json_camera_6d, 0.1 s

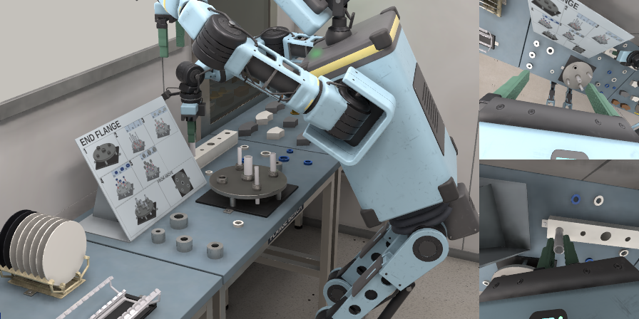R -151 -70 2316, 0 93 37, 11 -37 92, 17. L -171 -288 1860, 0 93 37, 26 -36 90, 110. Base. Camera 908, -1 -93 -37
{"right": {"position": [-0.151, -0.070, 2.316], "rotation": [-0.994, -0.036, 0.102, 0.109, -0.366, 0.924], "gripper": 0.017}, "left": {"position": [-0.171, -0.288, 1.860], "rotation": [-0.966, -0.094, 0.241, 0.259, -0.363, 0.895], "gripper": 0.110}, "base": [0.000, 0.000, 0.000]}

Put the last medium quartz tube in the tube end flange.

{"right": {"position": [-0.151, -0.097, 2.305], "rotation": [-0.994, -0.037, 0.102, 0.109, -0.366, 0.924], "gripper": 0.013}, "left": {"position": [-0.171, -0.288, 1.860], "rotation": [-0.966, -0.095, 0.241, 0.259, -0.363, 0.895], "gripper": 0.110}, "base": [0.000, 0.000, 0.000]}
